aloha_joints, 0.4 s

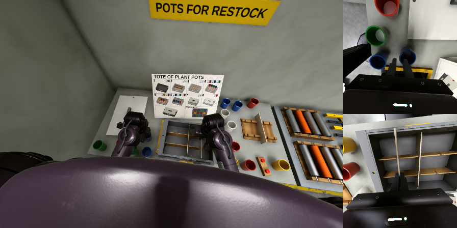R joints -14 5 -18 117 -3 -100 -159, 363 -128 108, 3 0 -100, 1 100 0, 2. L joints -22 6 -11 121 11 -98 -89, 331 190 98, 0 0 -100, 100 -1 0, 18. Torso joints 878. Base. Camera 120 9 753, 50 7 -86, 13 -99 0
[-0.388, 0.108, -0.190, 2.117, 0.198, -1.712, -1.555, 0.17, -0.245, 0.080, -0.307, 2.034, -0.049, -1.743, -2.770, 0.02, 0.878, 0.000, 0.000, 0.000]

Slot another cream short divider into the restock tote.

[-0.388, 0.108, -0.190, 2.117, 0.198, -1.712, -1.555, 0.17, -0.227, 0.058, -0.277, 1.908, -0.136, -1.673, -2.716, 0.00, 0.878, 0.000, 0.000, 0.000]
